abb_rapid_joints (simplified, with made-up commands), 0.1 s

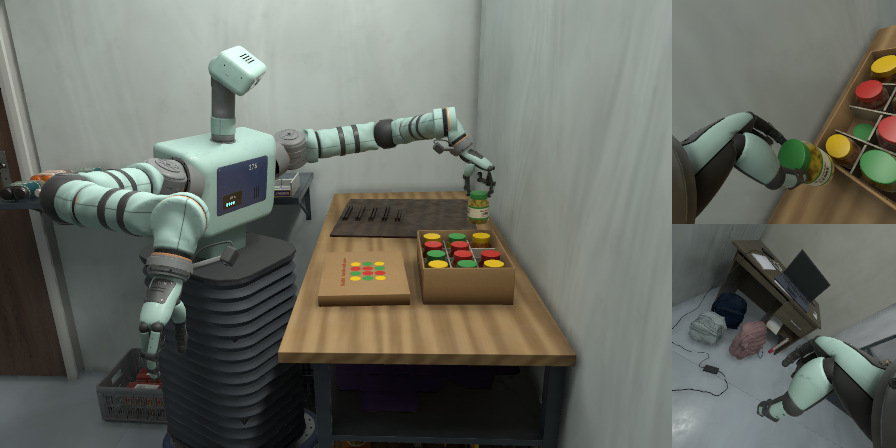R joints 74 91 -64 81 94 -99 113, 531 -584 142, 0 0 -100, 33 -94 -1, 38, tips 12 5 104, 13 73 105, 5 37 62. L joints 84 69 -56 84 93 -91 74, 644 322 184, 0 0 -100, -98 -21 1, 25, tips 14 -13 105, 13 -63 105, 5 -38 53. Torso joints 211. Base. Camera 1117 -974 546, -56 77 -31, 82 57 -4
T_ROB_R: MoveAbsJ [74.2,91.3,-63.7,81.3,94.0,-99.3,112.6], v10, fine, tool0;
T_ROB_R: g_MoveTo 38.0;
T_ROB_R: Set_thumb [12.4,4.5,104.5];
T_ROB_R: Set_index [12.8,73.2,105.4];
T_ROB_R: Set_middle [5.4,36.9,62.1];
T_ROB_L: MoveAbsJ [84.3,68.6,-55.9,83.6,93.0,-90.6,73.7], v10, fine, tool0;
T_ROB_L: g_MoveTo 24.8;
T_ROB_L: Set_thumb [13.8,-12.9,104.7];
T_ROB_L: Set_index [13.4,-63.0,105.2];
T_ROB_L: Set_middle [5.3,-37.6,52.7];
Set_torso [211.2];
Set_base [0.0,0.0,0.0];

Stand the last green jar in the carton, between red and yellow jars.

T_ROB_R: MoveAbsJ [74.1,91.3,-63.7,81.3,94.1,-99.3,112.5], v10, fine, tool0;
T_ROB_R: g_MoveTo 38.5;
T_ROB_R: Set_thumb [12.4,4.9,104.5];
T_ROB_R: Set_index [12.8,72.6,105.4];
T_ROB_R: Set_middle [5.4,37.0,61.7];
T_ROB_L: MoveAbsJ [85.0,63.6,-54.5,79.1,93.0,-87.3,63.4], v300, fine, tool0;
T_ROB_L: g_MoveTo 9.5;
T_ROB_L: Set_thumb [14.6,-33.5,100.4];
T_ROB_L: Set_index [15.3,-43.1,100.1];
T_ROB_L: Set_middle [5.3,-37.6,52.6];
